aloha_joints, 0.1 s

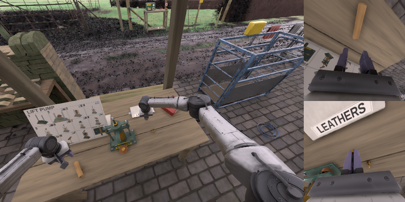R joints 65 41 -87 70 77 -72 -115, 594 -328 823, 0 0 -100, -57 -82 0, 3. L joints 84 21 -112 58 99 -66 37, 656 187 884, 0 0 -100, -2 100 0, 34. Torso joints 371. Base. Camera 219 -53 1520, 50 -45 -74, -66 -75 0
[1.473, 0.369, -1.962, 1.020, 1.725, -1.157, 0.654, 0.36, 1.142, 0.720, -1.514, 1.226, 1.340, -1.253, -2.003, 0.03, 0.371, 0.000, 0.000, 0.000]

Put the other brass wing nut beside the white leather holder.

[1.473, 0.368, -1.962, 1.019, 1.725, -1.157, 0.653, 0.36, 1.101, 0.700, -1.515, 1.174, 1.326, -1.208, -2.029, 0.00, 0.371, 0.000, 0.000, 0.000]
